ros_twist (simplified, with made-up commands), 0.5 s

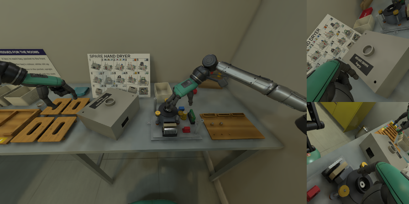R 505 -147 130, 1 0 -100, -25 97 0, 96, tips 15 -13 123, 23 104 125, 6 106 125, -10 40 66, -21 40 59. L 485 361 193, 0 -1 -100, -72 70 -1, 39, tips 15 -9 124, 15 -84 126, 7 -43 74, -10 -40 66, -22 -39 60. Base. Camera 145 -3 479, 75 -3 -66, -3 -100 0

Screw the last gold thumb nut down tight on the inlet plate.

right_twist: {linear: {x: -0.027, y: -0.008, z: -0.006}, angular: {x: 0.00, y: 0.01, z: 0.70}}
right_gripper: {position: 0.071}
right_thumb: {thumb_x: -0.001, thumb_y: 0.034, thumb_z: 0.004}
right_index: {index_x: 0.001, index_y: -0.033, index_z: 0.002}
right_middle: {middle_x: 0.000, middle_y: -0.041, middle_z: 0.001}
right_ring: {ring_x: 0.000, ring_y: 0.000, ring_z: 0.000}
right_little: {little_x: 0.000, little_y: 0.000, little_z: 0.000}
left_twist: {linear: {x: 0.000, y: 0.000, z: 0.000}, angular: {x: 0.00, y: 0.00, z: 0.00}}
left_gripper: {position: 0.040}
left_thumb: {thumb_x: 0.000, thumb_y: 0.000, thumb_z: 0.000}
left_index: {index_x: 0.000, index_y: 0.000, index_z: 0.000}
left_middle: {middle_x: 0.000, middle_y: 0.000, middle_z: 0.000}
left_ring: {ring_x: 0.000, ring_y: 0.000, ring_z: 0.000}
left_little: {little_x: 0.000, little_y: 0.000, little_z: 0.000}
cmd_vel: {linear: {x: 0.000, y: 0.000}, angular: {z: 0.000}}
